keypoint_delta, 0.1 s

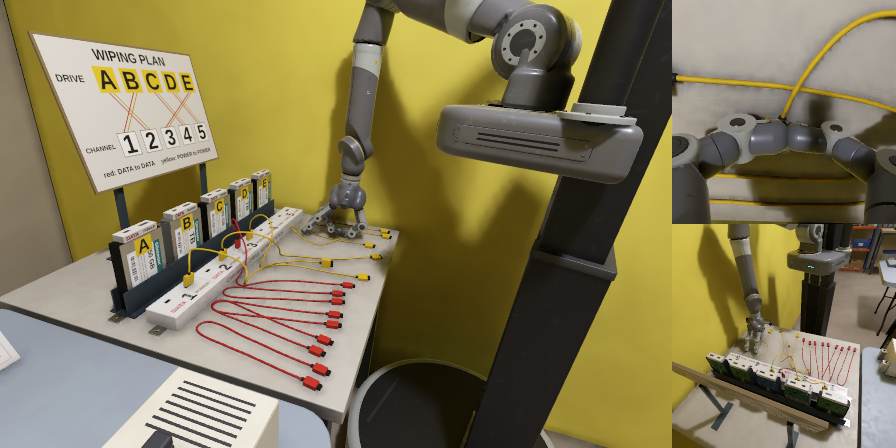R 53 446 967, -6 100 1, -98 -6 20, 0, tips 0 -8 153, 30 115 165, 0 10 154, -30 114 165. Base. Camera 454, 3 39 92, 100 -8 0

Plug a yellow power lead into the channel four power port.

R500501500499499500499499500t500502502i500502498m500496501r500502498 B500500500
